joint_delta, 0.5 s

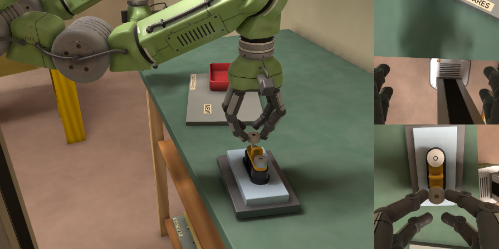R joints 21 -18 81 50 118 150 -73, 464 -345 106, 0 0 -100, -98 18 0, 20, tips 19 -18 147, 18 18 146, -18 14 145, -18 -14 145. L joints -9 -53 87 82 114 155 -148, 356 154 96, 0 0 -100, 0 -100 0, 126, tips 18 74 147, 18 -74 147, -18 -74 147, -18 74 147. Torso joints 842. Base. Camera 168 -927 491, 24 83 -50, 95 -30 -3

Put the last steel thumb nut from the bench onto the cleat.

R500497478506536456536485t499504499i498495498m500500499r500501500 L500505493504497504496500 T501 B500500500
